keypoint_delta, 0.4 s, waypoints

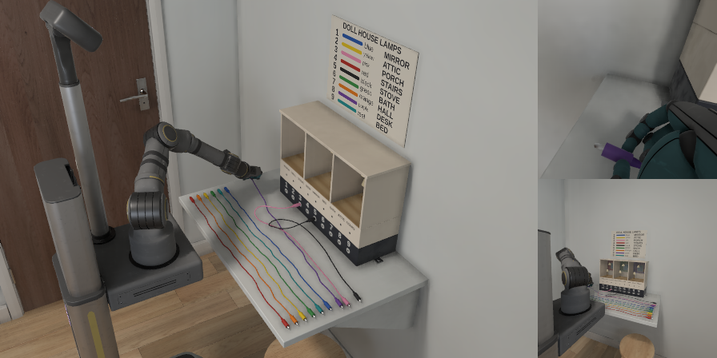R -69 1147 1801, -17 83 53, 96 1 28, 1, tips 15 29 90, 17 48 92, 5 36 57. Base. Camera 1189, 0 54 84, 100 0 0

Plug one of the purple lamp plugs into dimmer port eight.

R508421450539502511532503498t503512493i502488492m500500497 B500500500
